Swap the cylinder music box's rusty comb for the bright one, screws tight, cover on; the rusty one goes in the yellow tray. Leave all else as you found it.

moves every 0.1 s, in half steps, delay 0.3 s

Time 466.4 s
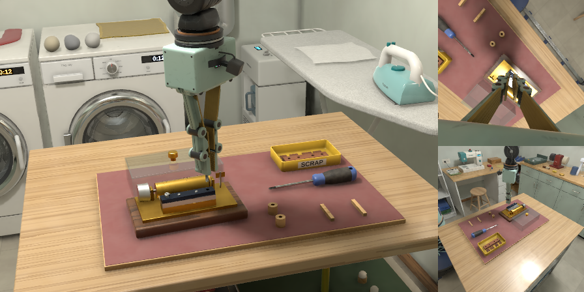C525 R489628515500600500438500422009e558456476

hold
hold
R500502502
R500504502
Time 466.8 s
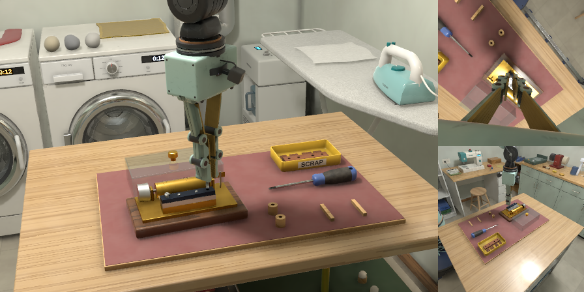C525 R489629514500600500438500422009e558456476

R500508502
R502510500
R500512500
R500514498
R500516498
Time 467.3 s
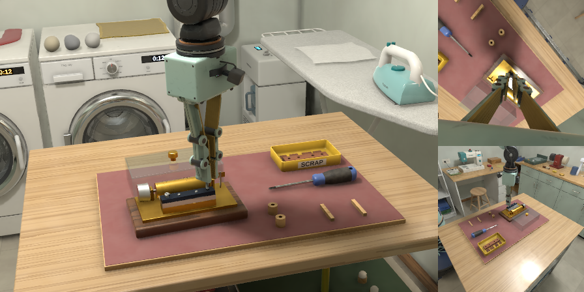C525 R489630515500600500438500422009e557457477

R500516500
R500512500
R500510500500506500500
R500506500500536500500
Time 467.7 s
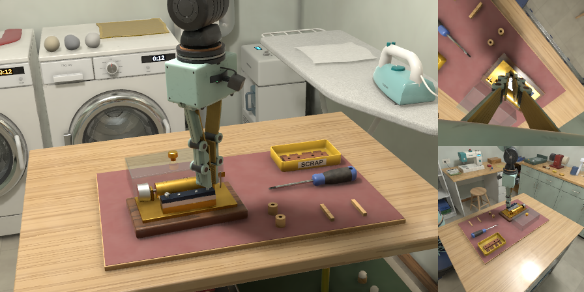C525 R490633515500600500438500422009e555459478

R500504500500566500500
R500504500500580500500
R500504500500580500500
R500504500500580500500
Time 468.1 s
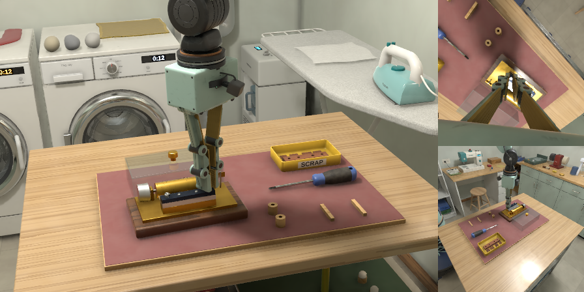C525 R489635515500600500425500434009e555459478

R500504500500582500500
R500504500500582500500
R500504500500582500500
R500504500500582500500
